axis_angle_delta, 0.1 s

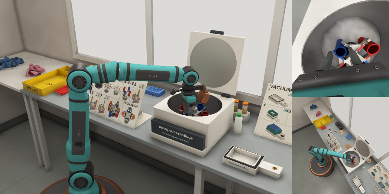R 567 -349 969, 0 1 -100, 48 88 1, 50. Base. Camera -558 -1258 1773, 60 67 -44, 73 -68 -3

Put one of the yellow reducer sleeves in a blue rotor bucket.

position: 0.5 1.6 4.6; rotation: 0.01 0.01 1.00 6.5
base: 0.0 0.0 0.0
